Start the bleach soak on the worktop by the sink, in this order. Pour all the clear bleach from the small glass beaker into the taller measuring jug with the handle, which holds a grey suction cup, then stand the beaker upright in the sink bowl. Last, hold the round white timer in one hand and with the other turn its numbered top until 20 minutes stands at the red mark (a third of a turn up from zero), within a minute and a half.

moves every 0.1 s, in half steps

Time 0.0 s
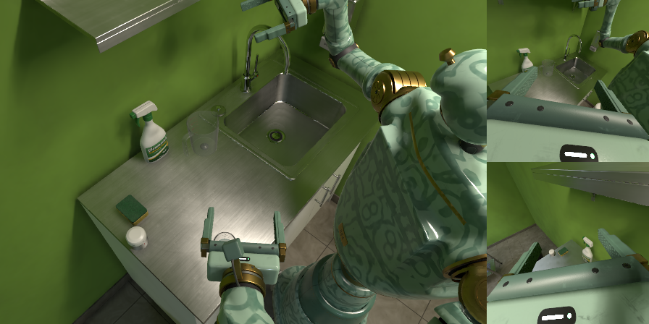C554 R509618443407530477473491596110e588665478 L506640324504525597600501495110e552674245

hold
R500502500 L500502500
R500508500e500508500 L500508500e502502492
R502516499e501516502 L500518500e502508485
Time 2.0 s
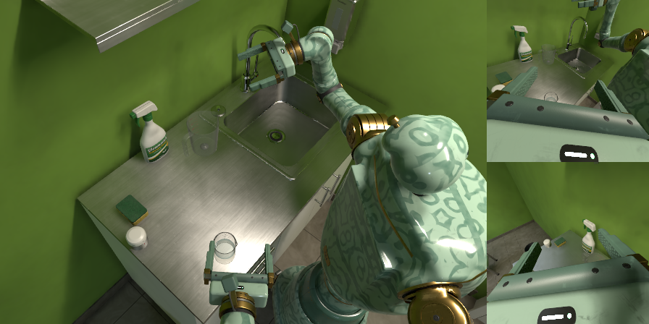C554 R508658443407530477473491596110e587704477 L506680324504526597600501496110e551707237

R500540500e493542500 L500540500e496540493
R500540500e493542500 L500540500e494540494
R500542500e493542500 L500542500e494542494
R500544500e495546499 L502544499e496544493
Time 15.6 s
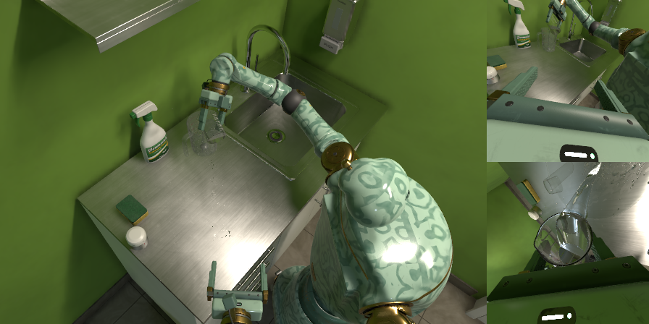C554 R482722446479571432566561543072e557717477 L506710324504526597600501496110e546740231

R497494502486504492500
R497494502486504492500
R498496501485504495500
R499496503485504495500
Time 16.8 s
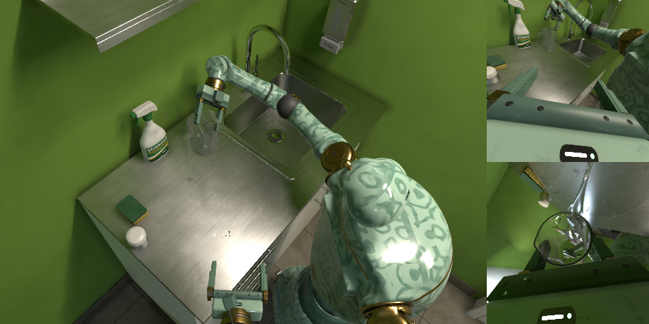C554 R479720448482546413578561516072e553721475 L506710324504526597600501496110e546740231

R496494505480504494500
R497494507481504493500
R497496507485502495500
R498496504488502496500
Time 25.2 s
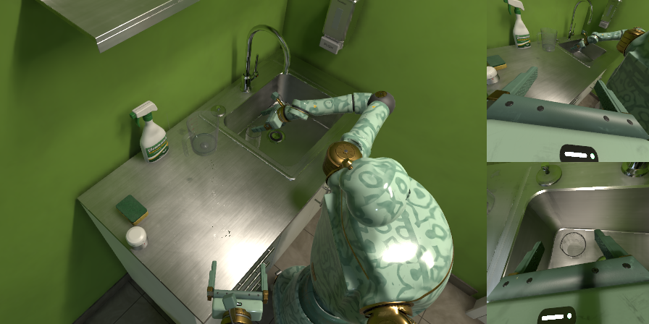C554 R530768501433567531541499591097e632707467 L506710324504526597600501496110e546739231

R484424447495500491500
R464446430492502491500
R449470421489504490494
R441486419489506490500
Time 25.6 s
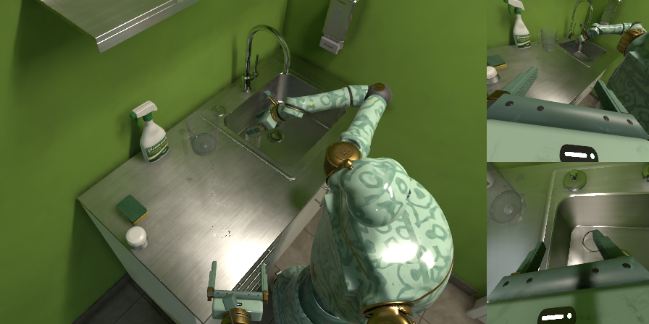C554 R521758485438574528543502590091e627701470 L506710324504526597600501496110e546739231

R440494417490506492500
R442498416492504491500
R445498414493500488496
R448494410494494487500
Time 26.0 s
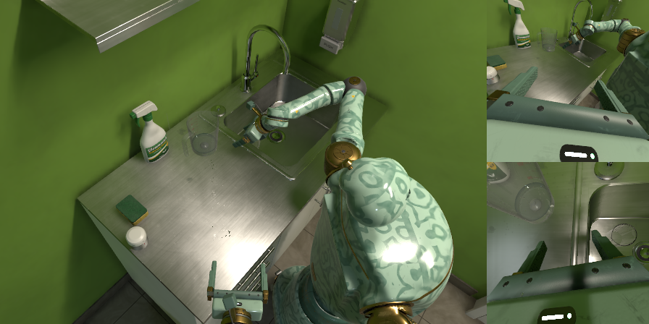C554 R508757467445580524545504589087e607702479 L506710324504526597600501496110e546739231

R451490408496490486500
R455484408497486488500
R459482406498482485497 L497502499500498500500
R461482405500480484500 L482508502499492498500
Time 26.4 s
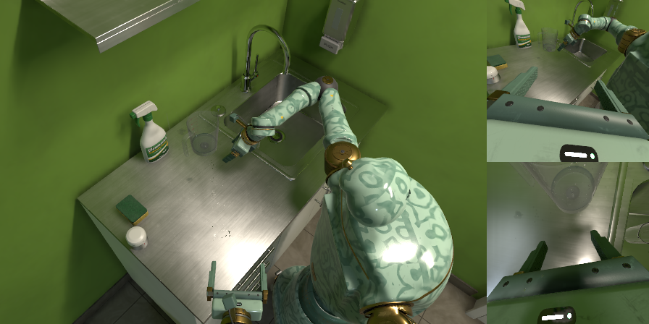C554 R498754446452586517535501594084e584705483 L505711324503526597600501497110e546739231

R463482405500478484500 L463516501500486496496
R463478405501476483500 L442526505499478494500
R465476404501474483500 L427536507496472490495
R467476403501472483500e390502457 L415544510496466490500
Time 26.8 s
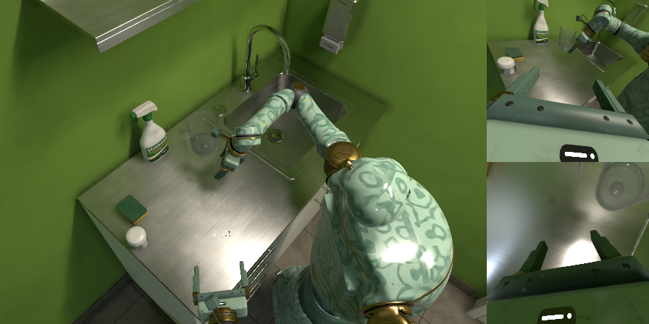C554 R490749425461592509517498599084e558710477 L491717325487528595599495515103e545740232

R468476405502472485500 L408548514495464491500
R470474406502472485500 L405550518496462493500
R472474405501470483500 L403552522494462494495
R472472405501470483500 L407556528495462496500
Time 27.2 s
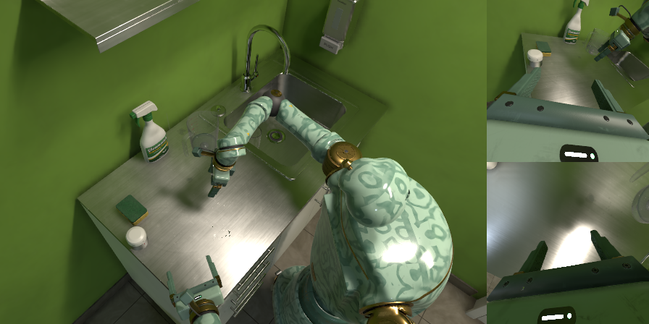C554 R483744403472596503494495600084e536707465 L470729329464533587591491541098e541743238

R472472405503470482500 L409556535496464498500
R472472405503468482500 L415556540495466499500
R473470406502468485500 L420556549494466501500
R476470407502468485500 L427556556495468503500
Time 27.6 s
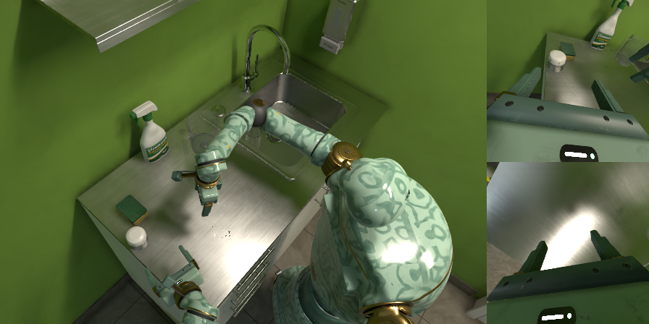C554 R477737382486599500470495595084e520701446 L452742339444537574578492562098e534746251

R476472411502468485500 L434554561494474506497
R478472417502470485500 L444550562495478508500
R481474427502474487500 L455544560495482508500
R486480443501480490500 L469532549495486508500
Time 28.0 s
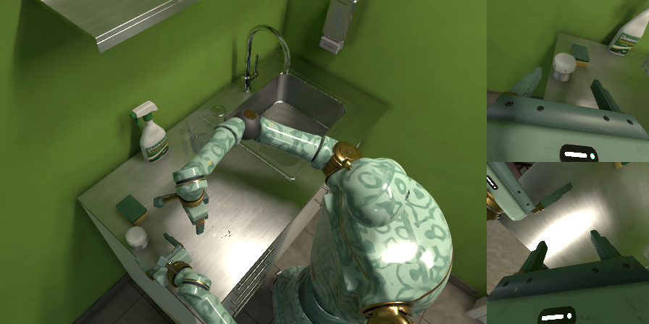C554 R472732365497600500450498586084e512693426 L440753352432537564568498573095e530750268

R490486461500486493500 L482522536497490507500
R495492480 L493512519
L499502505
R501500502498500501500
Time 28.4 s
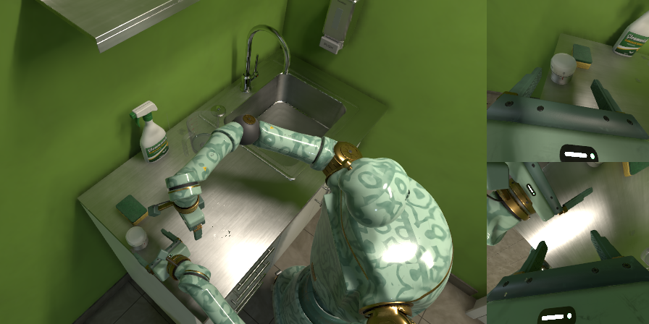C554 R471731361500600500446500584084e511691419 L438755355430536561566500575095e530752274

R501500502
hold
hold
hold
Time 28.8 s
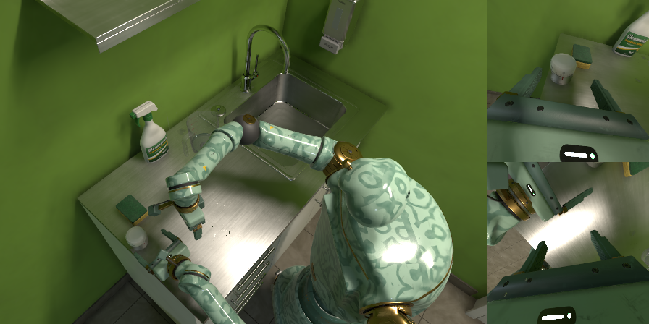C554 R471731361500600500446500584084e511691420 L438755355430536561566500575095e530752275

hold
L493504504
L484514508
L475524513
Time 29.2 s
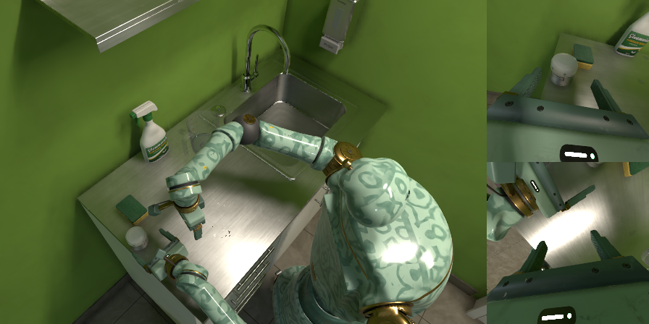C554 R471731361500600500446500584084e511691420 L436757356430536561566500575095e529751276

L470528516
L466530521
L465528524
L469522522
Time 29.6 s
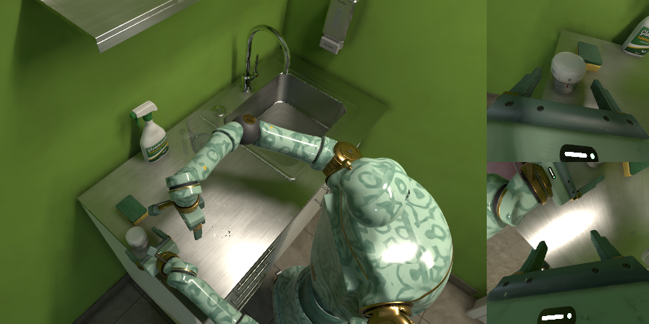C554 R471731361500600500446500584084e511691420 L428764361430536562566500575095e527748285

L475518520499498498500
L482512516
L487508513
hold
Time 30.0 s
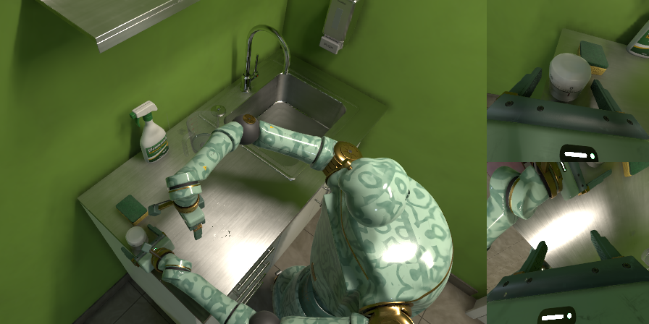C554 R471731361500600500446500584084e511691420 L424766364429536561565500576095e525743293

hold
hold
L499502498
L497504499500500500460
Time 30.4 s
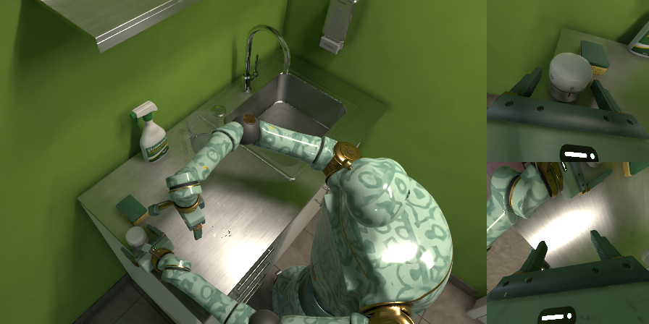C554 R471731361500600500446500584084e511691420 L424767364429536561565500576095e525743293

L497502499500500500460
L500500500500500500460
L500498500498500501460
L501498502498500501490
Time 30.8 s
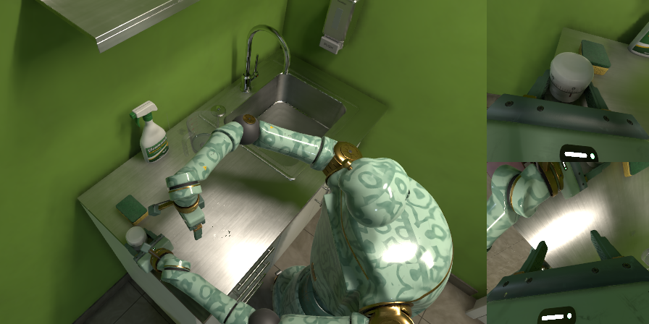C554 R471731361500600500446500584084e511691420 L423767364429536561565500576061e525743294

L501498502500500500490
L502498499500500500490
L502498499
L503496501
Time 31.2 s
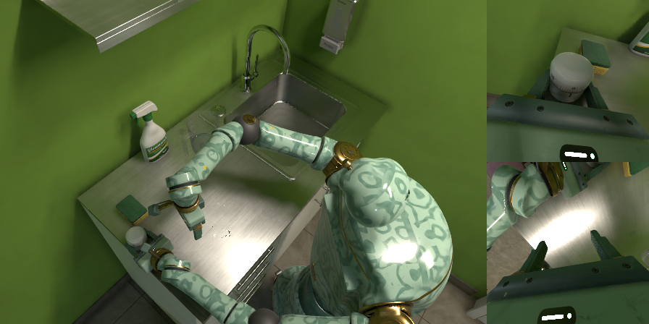C554 R471731361500600500446500584084e511691420 L423767364429537560565500576061e525743294

L509484499501502502500
L518470498501504502500
L537458499500506500500
L558450500502510499500
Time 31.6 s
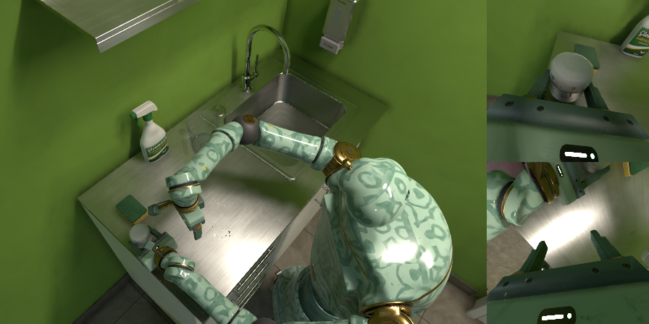C554 R471731361500600500446500584084e511691420 L429761364431536563568500574061e525745288

L581458498502514499500
L597472497500518500500
L607486498500518500500
L609494499500520500500
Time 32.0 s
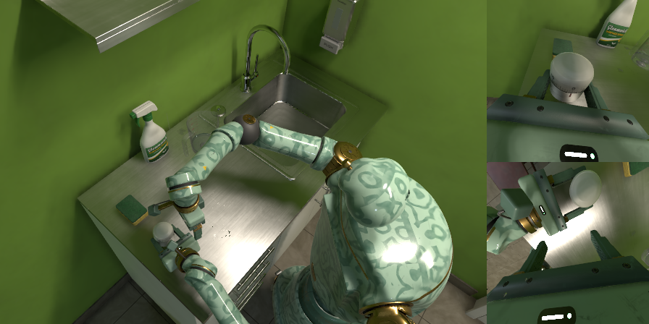C554 R471731361500600500446500584084e511691420 L450756363439537571576500565061e530751274

L605498499502520499500
L595498498502518499500
L576498498500514500500
L556500499500510500500
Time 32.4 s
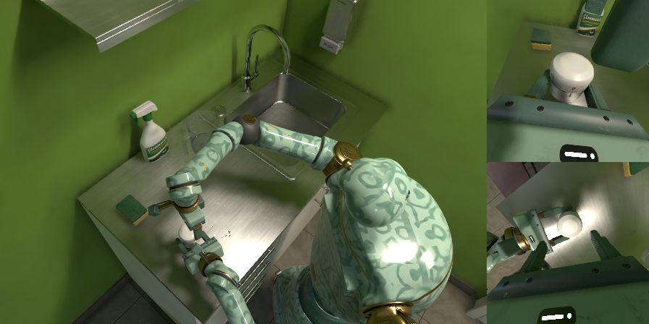C554 R471731361500600500446500584084e511691420 L468756363448536577583500556061e536756264

L531500500
hold
hold
hold
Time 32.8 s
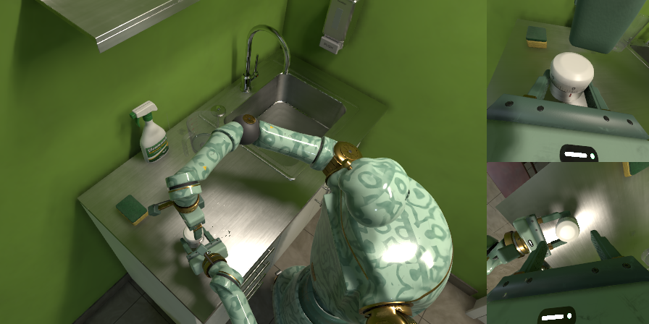C554 R471731361500600500446500584084e511691420 L470756363449536578584500555061e537757262

R503510501
R504524500
R507538500
R507546500
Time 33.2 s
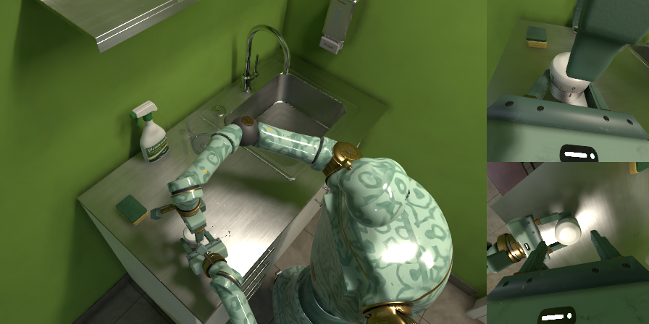C554 R472737361500600500446500584084e510695421 L470756363449536578584500555061e537757262

R505546501500498500500
R504540500
R503530501
R503520501
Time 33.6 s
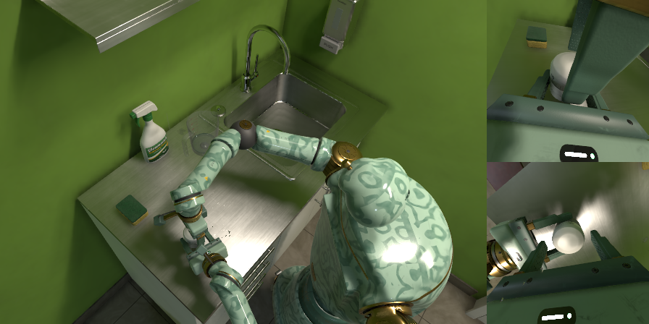C554 R473745361500600500445500584084e510700422 L470756363449536578584500555061e537757262

hold
R502502499
R502500499500500500460
R500498500500500500460
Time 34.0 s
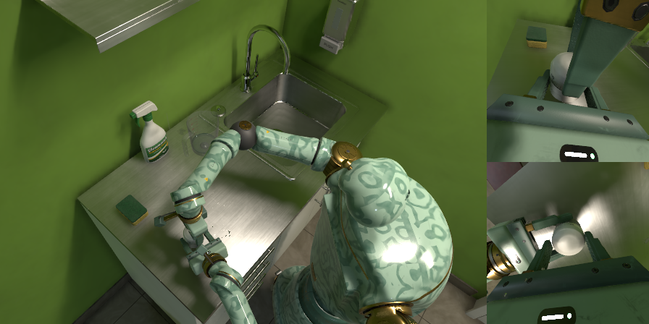C554 R472746361500600500445500584061e510701423 L470756363449536578583500555061e537757262

R500498500500500500460
R502498499500500500490
R503498501500504500490
R503498501500518500490
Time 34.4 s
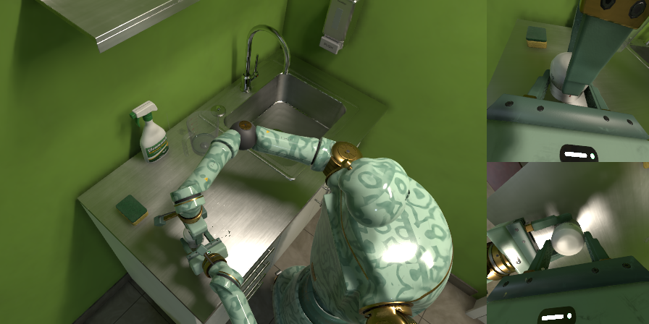C554 R472746362500600500448500585061e510701422 L470756363449536578584500555061e537757262

R502498499500538500500
R502498499500564500500
R502498499500586500500e497522495
R502498499500596500500
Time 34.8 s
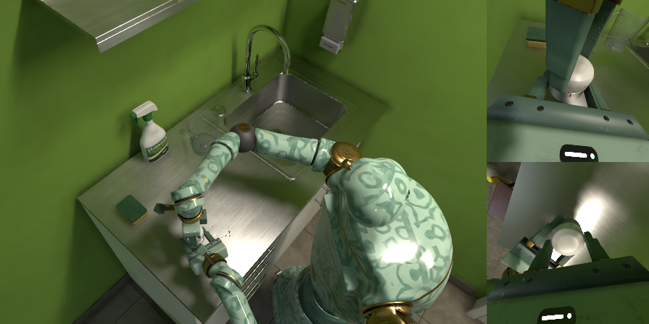C554 R473746361500600500497500600061e510704422 L470756363449536578584500555061e537757262

R502500499500598500500 L501500502
R502498499500598500500
R502498499500596500500
R502498499500596500500e501506497
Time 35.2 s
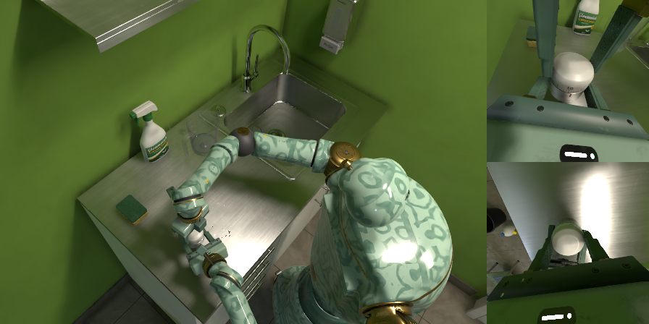C554 R472746362500600500565500576061e509708421 L470756363449536578584499555061e537757262

R502498499500596500500e501498502
R502498499500596500500
R502498499500590500500e500500500
R502498499500570500500
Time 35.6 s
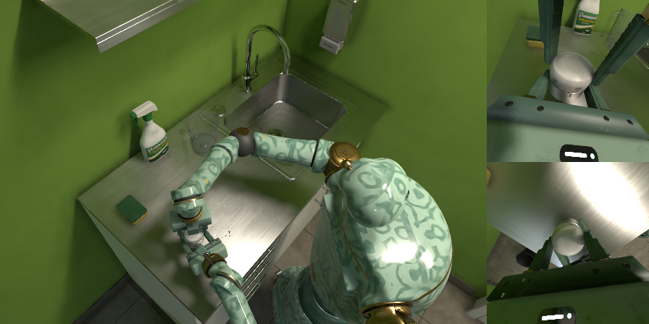C554 R472746362500600500598500518061e509708421 L470756363449536578584499555061e537757262

R502496499499546498500
R502498499499524498500
hold
hold
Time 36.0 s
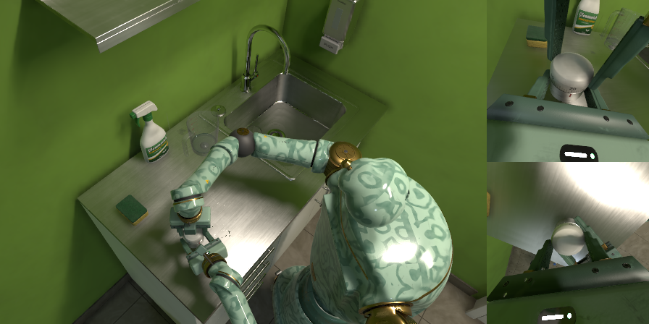C554 R472746362500600500600500502061e509709421 L470756363449537578584499555061e537757262

hold
R502498499500500500515
hold
R502498499
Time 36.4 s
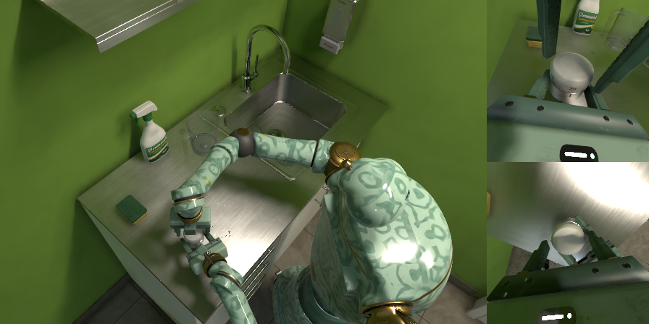C554 R472746362500600500600500502076e509709421 L470756363449536578584500555061e537757263

R502498499
R502490499
R502476499
R503456501498498501506 L491498501501500502500
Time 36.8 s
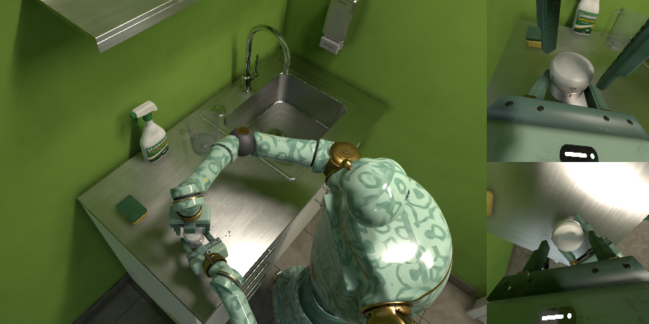C554 R473743361500600500600500503078e509707421 L470756363449536578584500555061e537757263

R505438501499496503500 L472498503501496502500
R513428506499492510510 L448498503499490503500
R521428508495484519500 L428498504499486503500
R526436512494478525508 L410498503500484500500
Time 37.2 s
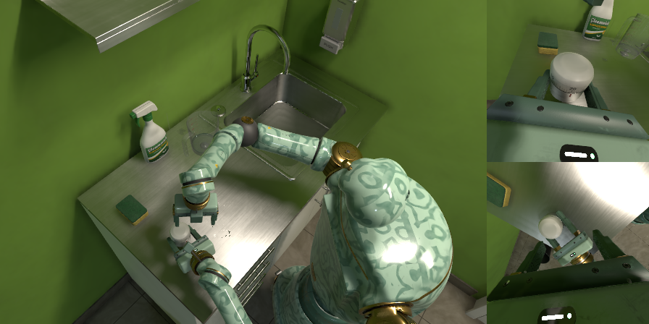C554 R476728363490599497599511511100e510699424 L457756364443536574579501561061e534755268

R529450513495476526500 L399498503500482500500
R531460512495478526506 L395502501500482500500
R530466510494480525500 L396510502498482501500
R526472508495482522504 L408524502500482500500
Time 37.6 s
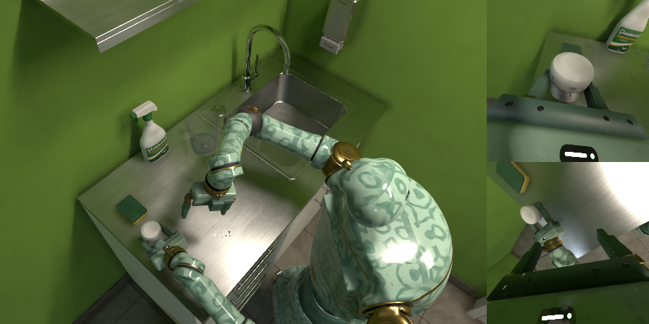C554 R482719365471595490591531526110e514697433 L434758364434536566571501570061e527748281

R520478506496486516500 L424538502500484500500
R514486503499490510500 L446542500500488500500
L468538498
L485526498499496503500
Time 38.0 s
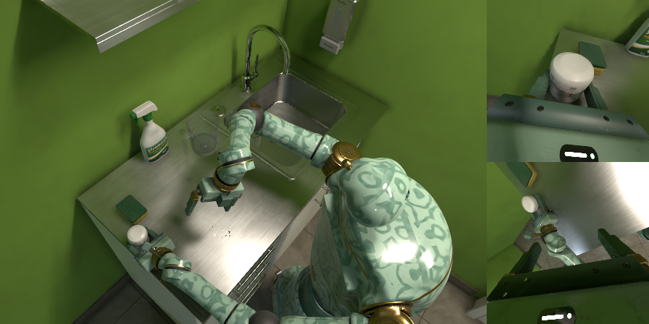C554 R484717366465593487587537531110e515696437 L424767364430536561566500575061e525743293

R502498499 L495510499
hold
R503498501498500501500
hold
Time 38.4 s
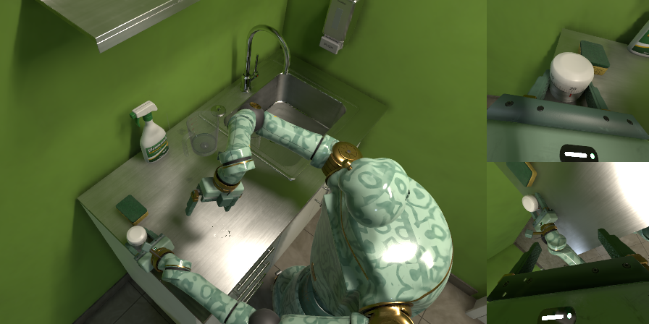C554 R484717366465593487587537531110e515697437 L424767364429535561565501576061e525743294

hold
L502500499500500500535
hold
hold
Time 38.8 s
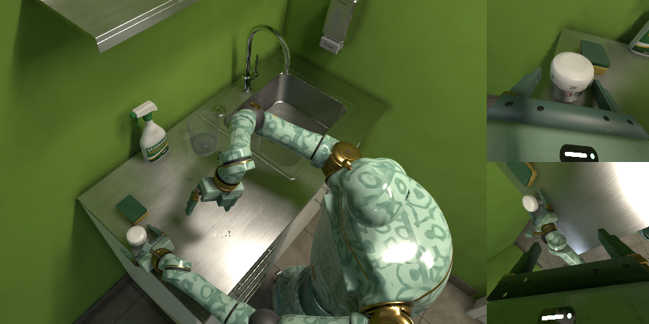C554 R484717366465593487587537531110e515697437 L424767364429535561565501576096e525743294

hold
L505496497
L514492489
L526486477
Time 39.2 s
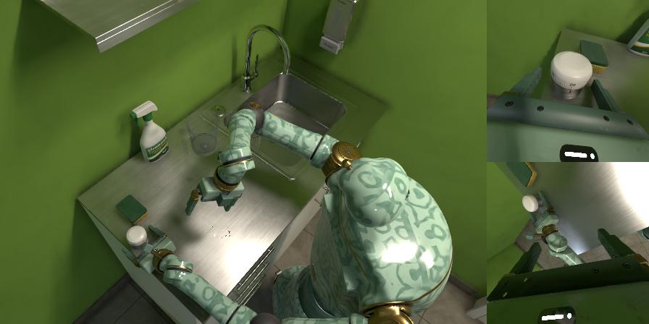C554 R484717366465593487587537531110e515697437 L426766363429536561565501576096e526745291

L535478469499500498500
L545470463498500497504
L551460457497500495500
L555454452495500491504
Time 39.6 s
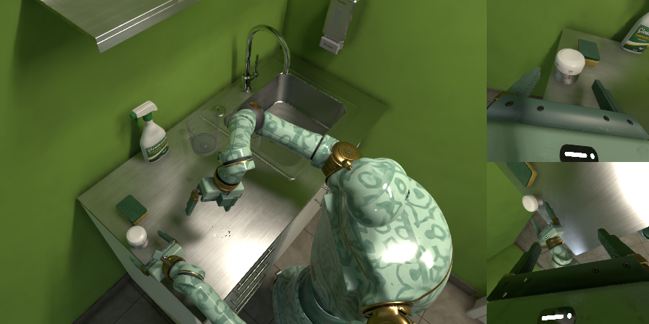C554 R484717366465593487587537531110e515697437 L435759354430539560565501576104e529751278

L555448452491500489500
L553446456490502487504
L549448461489502486500
L541458468492500486500
